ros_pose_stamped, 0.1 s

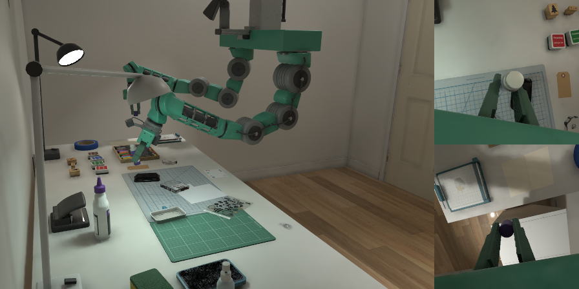R 493 -491 874, 0 23 -97, 100 0 0, 23. L 659 225 849, 44 -18 -88, -38 -93 0, 23. Base. Camera 936 1583 1298, -39 -88 -27, -91 41 2
right_pose: {position: {x: 0.4925, y: -0.4907, z: 0.8742}, orientation: {x: -0.703, y: -0.702, z: -0.081, w: 0.080}}
right_gripper: {position: 0.0230}
left_pose: {position: {x: 0.6589, y: 0.2254, z: 0.8495}, orientation: {x: 0.951, y: -0.188, z: 0.239, w: 0.046}}
left_gripper: {position: 0.0227}
base: {forward: 0.0000, left: 0.0000, turn_left: 0.000}

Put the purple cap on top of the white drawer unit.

right_pose: {position: {x: 0.4767, y: -0.5460, z: 0.8516}, orientation: {x: -0.703, y: -0.703, z: -0.078, w: 0.077}}
right_gripper: {position: 0.0143}
left_pose: {position: {x: 0.6758, y: 0.2406, z: 0.8397}, orientation: {x: 0.958, y: -0.124, z: 0.257, w: 0.027}}
left_gripper: {position: 0.0142}
